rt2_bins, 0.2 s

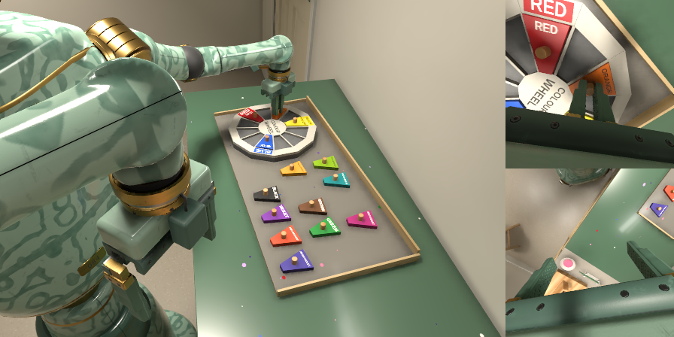R 411 -28 378, 0 0 -100, 0 100 0, 110. L 139 755 52, -1 0 -100, 25 97 0, 11. Base. Camera 616 -193 749, -39 63 -67, 86 51 -1

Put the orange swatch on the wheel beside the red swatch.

0 128 128 128 128 128 128 0 128 128 128 128 128 128 177 128 128 128
